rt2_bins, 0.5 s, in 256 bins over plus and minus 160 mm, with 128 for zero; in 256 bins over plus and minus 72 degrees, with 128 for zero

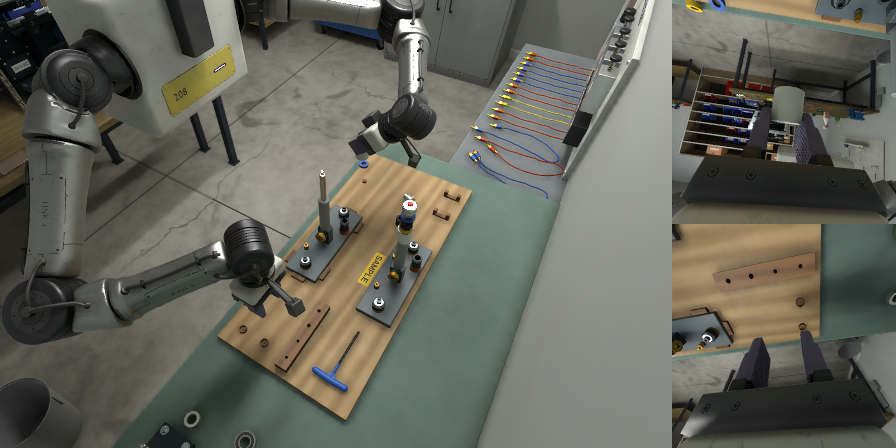R 425 -275 159, 0 1 -100, 0 -100 -1, 40. L 408 150 248, -70 8 -71, -10 -100 -1, 31. Base. Camera 754 -534 865, -33 54 -77, 86 51 -1

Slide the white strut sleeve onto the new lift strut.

0 128 128 128 128 128 128 146 119 45 178 128 128 134 201 128 128 128
